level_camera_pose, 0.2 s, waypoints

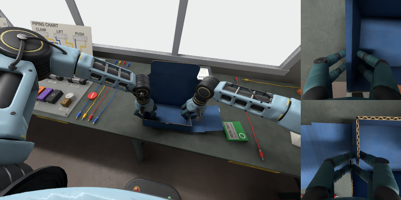R 203 542 327, -4 100 6, -99 -5 13, 0, tips 18 4 123, 19 17 128, -19 7 126, -19 -7 125. L -23 536 330, 5 100 7, 99 -4 -15, 21, tips 18 21 130, 19 -17 129, -19 -17 129, -19 22 130. Base. Head 11 52. Camera 579, 0 79 62, 100 0 0
R551636332496600506401495513000t500500500i500500500m500500500r500500500 L494634332505600507599496485021t500500500i500500500m500500500r500500500 B500500500 E500500

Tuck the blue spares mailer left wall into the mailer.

R551636332496600505401496513000t500519483i500479491m500486492r500514492 L494634332509599506599492485003t500492498i500509497m500508498r500490497
